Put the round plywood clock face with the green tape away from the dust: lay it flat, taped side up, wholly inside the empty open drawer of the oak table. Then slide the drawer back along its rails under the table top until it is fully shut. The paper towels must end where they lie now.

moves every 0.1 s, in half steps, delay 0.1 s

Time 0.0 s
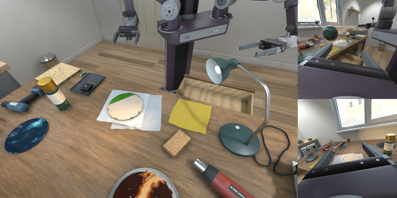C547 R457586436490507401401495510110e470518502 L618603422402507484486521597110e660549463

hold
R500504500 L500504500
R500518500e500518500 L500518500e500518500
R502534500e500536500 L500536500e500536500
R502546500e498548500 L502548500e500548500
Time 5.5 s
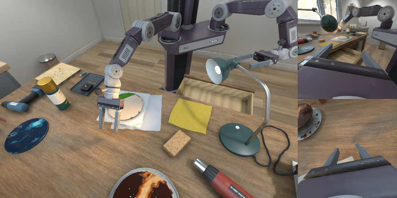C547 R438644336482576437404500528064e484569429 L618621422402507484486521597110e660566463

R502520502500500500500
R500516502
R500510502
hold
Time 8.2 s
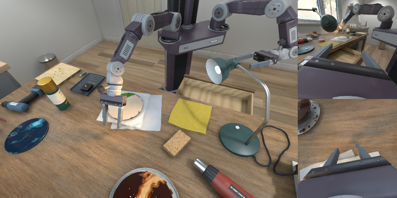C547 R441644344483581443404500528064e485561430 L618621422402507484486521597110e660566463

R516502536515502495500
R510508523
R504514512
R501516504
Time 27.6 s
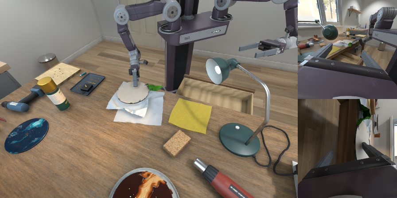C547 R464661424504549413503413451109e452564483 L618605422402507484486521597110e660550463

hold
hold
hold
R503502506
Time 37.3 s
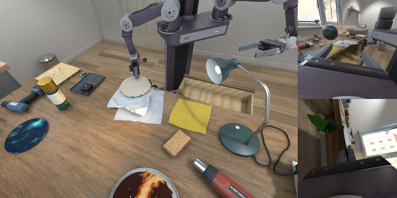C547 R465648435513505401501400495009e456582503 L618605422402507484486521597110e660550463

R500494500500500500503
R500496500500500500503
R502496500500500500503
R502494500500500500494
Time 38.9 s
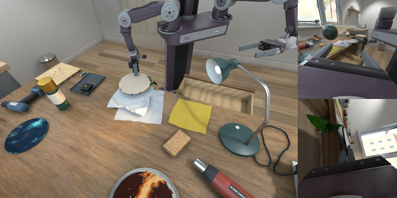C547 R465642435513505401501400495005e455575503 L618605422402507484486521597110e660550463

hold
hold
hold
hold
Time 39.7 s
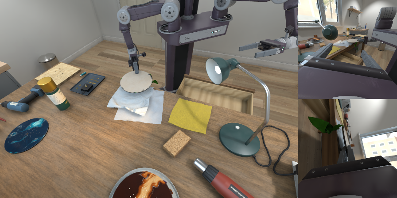C547 R468638436521508402502400492005e454571503 L618605422402507484486521597110e660550463

R552448506505470503500
R561456500505468503500
R573468490505466503500
R580476483505464503500
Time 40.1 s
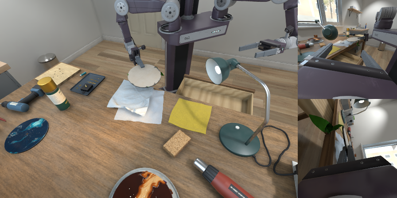C547 R481628437543514411507401488005e454554497 L618605422402507484486521597110e660550463

R586482478502462502500
R587486476502464502500
R587490476503466504500
R585492476505468503500
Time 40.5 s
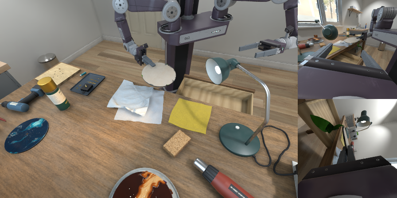C547 R497625432562517424512402487005e454550486 L618605422402507484486521597110e660550463

R585496476505470503500
R583498475503474504500
R579502473503478504500
R575504474503480506500
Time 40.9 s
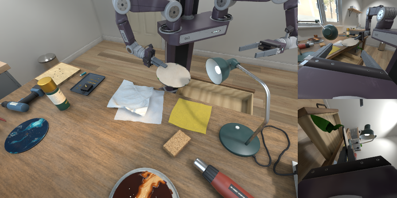C547 R515625427576522439517402487005e457547469 L618605422402507484486521597110e660550463

R573508474503482506500
R571512474503484506500
R571514473503486506500
R571514473503488506500
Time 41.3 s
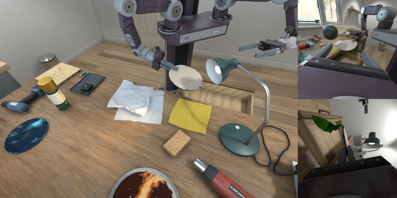C547 R530627421583527451524404487005e465546452 L618605422402507484486521597110e660550463

R569514473503488506500
R567514473503488504500
R555512477501490504500
R540510483501494504500
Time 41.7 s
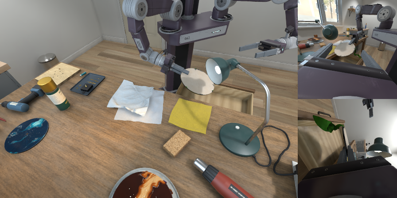C547 R545630415586532460529405487005e477546436 L618605422402507484486521597110e660550463

R521504493
hold
hold
hold
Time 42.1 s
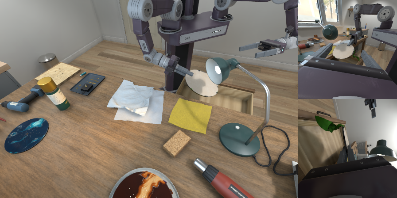C547 R549631413586533461530406487005e484546431 L618605422402507484486521597110e660550463

R500498500500500498500
hold
hold
hold
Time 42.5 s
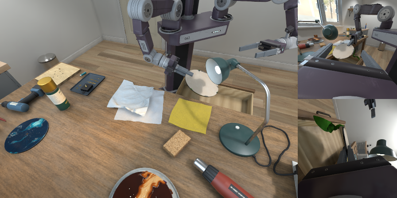C547 R549631413586533461530406487005e483546431 L618605422402507484486521597110e660550463

hold
hold
hold
R497500494492498503500
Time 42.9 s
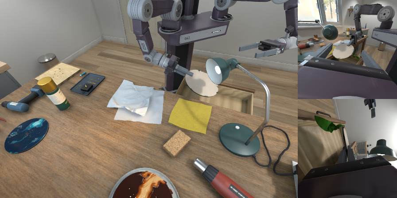C547 R549631413586533461530406487005e483546431 L618605422402507484486521597110e660550463

R494502489485494506500
R493502483479492507500
R493504479477492510500
R493508479476492512500
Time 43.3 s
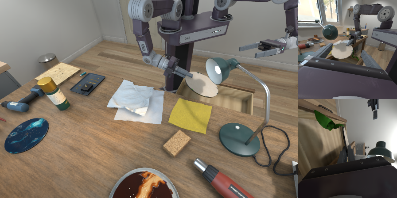C547 R548632410586533461535406499005e484547430 L618605422402507484486521597110e660550463

R497514480476492512500
R506526485480492511500
R515536492484494513500
R527534504494498511500
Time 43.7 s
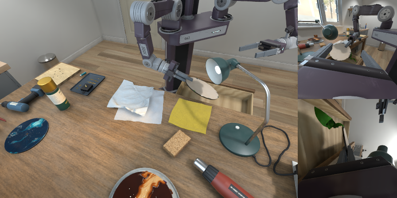C547 R548637406586534462542411516005e486549428 L618605422402507484486521597110e660550463

R535526517503502506500
R541516526509504503500
R543512530512506502500
R545512527516508499500
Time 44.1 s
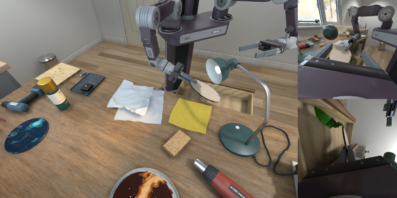C547 R557643410583540461547413511005e494554423 L618605422402507484486521597110e660550463

R546514521516508497500
R546518509517510495500
R544520499519512495500
R543524491519512495500
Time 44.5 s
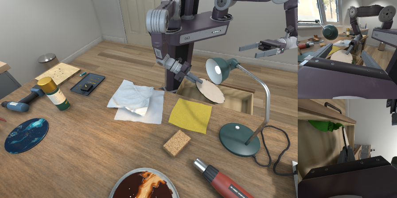C547 R565646412581543461546411497005e502556419 L618605422402507484486521597110e660550463

R541524487517512493500
R536526486513510492500
R530526483507508493500
R525528482503506493500
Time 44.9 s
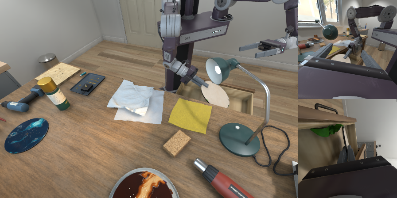C547 R574653408580544459541410483005e518563415 L618605422402507484486521597110e660550463

R521528480501506492500
R519526477499504492500
R515524477499502494500
R508520476499502494500
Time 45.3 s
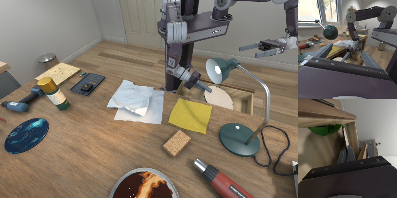C547 R579659404581541457536409481005e523569415 L618605422402507484486521597110e660550463

R504516477
R502510477497500496500
R502508477
R498506478498500498500
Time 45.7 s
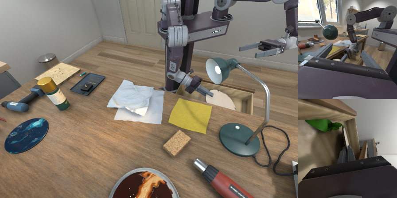C547 R580662399582538457534408482005e524574416 L618605422402507484486521597110e660550463

R497502482
R498500488
hold
hold
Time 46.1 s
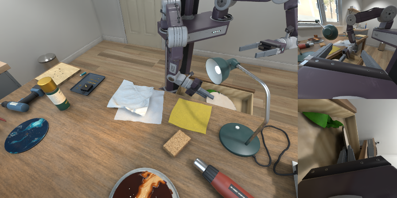C547 R580663395582538457533407482005e524574416 L618605422402507484486521597110e660550463

hold
hold
R498498502
hold
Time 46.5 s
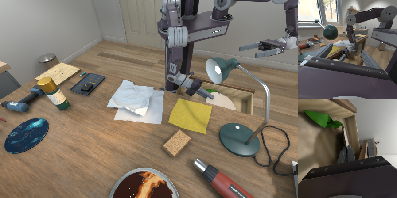C547 R580663395582538456533407482005e524575416 L618605422402507484486521597110e660550463

R498496502
R498496502
hold
hold
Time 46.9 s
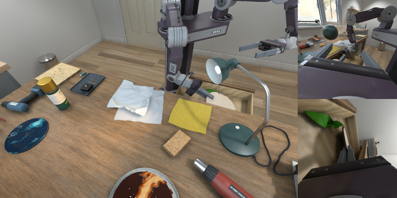C547 R580663396582538456533407482005e524574416 L618605422402507484486521597110e660550463

hold
hold
hold
hold
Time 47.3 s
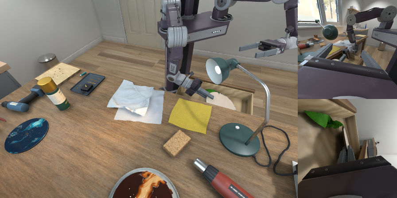C547 R580663396582538456533407482005e524574416 L618605422402507484486521597110e660550463

hold
hold
hold
hold
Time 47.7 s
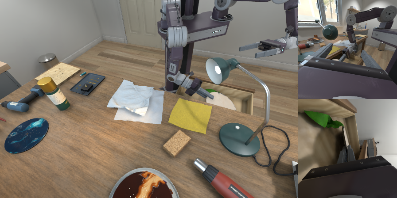C547 R580663396582538456533407482005e524574416 L618605422402507484486521597110e660550463

hold
hold
hold
hold
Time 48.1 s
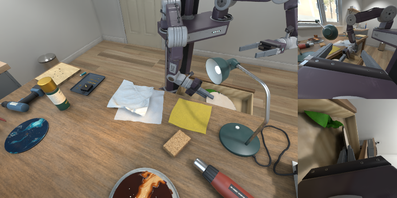C547 R580663396582538456533407482005e524574416 L618605422402507484486521597110e660550463

hold
hold
hold
hold
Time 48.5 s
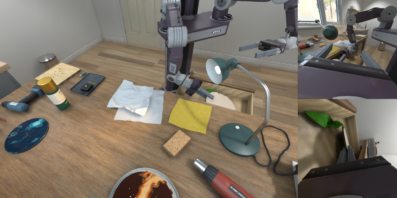C547 R580663396582538456533407482005e524574416 L618605422402507484486521597110e660550463

hold
hold
hold
hold
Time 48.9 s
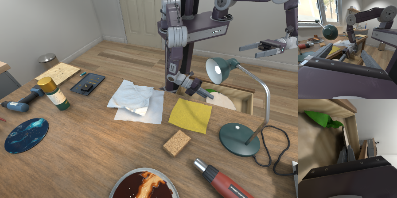C547 R580663396582538456533407482005e524574416 L618605422402507484486521597110e660550463

hold
hold
hold
hold
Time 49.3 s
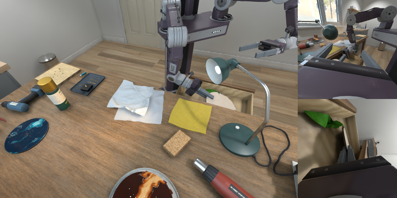C547 R580663396582538456533407482005e524574416 L618605422402507484486521597110e660550463

hold
hold
hold
hold
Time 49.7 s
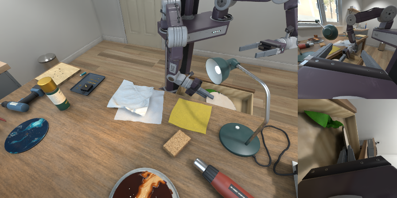C547 R580663396582538456533407482005e524574416 L618605422402507484486521597110e660550463

hold
hold
hold
hold
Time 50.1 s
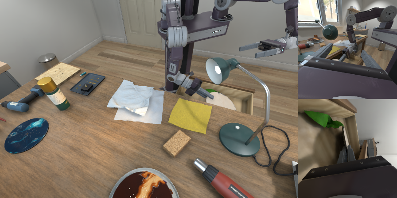C547 R580663396582538456533407482005e524574416 L618605422402507484486521597110e660550463

hold
hold
hold
hold
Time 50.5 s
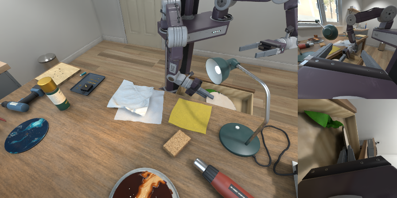C547 R580663396582538456533407482005e524574416 L618605422402507484486521597110e660550463

hold
hold
hold
hold
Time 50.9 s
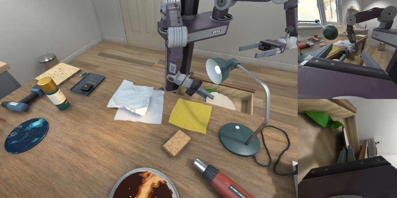C547 R580663396582538456533407482005e524574416 L618605422402507484486521597110e660550463

hold
hold
hold
hold
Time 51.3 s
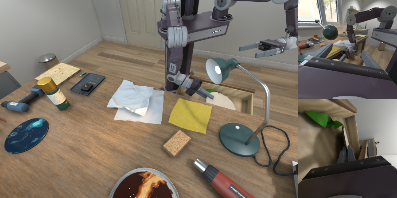C547 R580663396582538456533407482005e524574416 L618605422402507484486521597110e660550463

hold
hold
hold
hold
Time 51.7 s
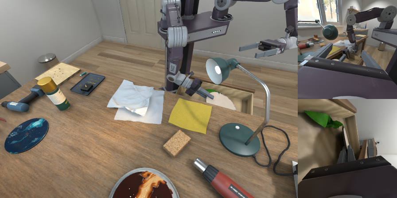C547 R580663396582538456533407482005e524574416 L618605422402507484486521597110e660550463

hold
hold
hold
hold
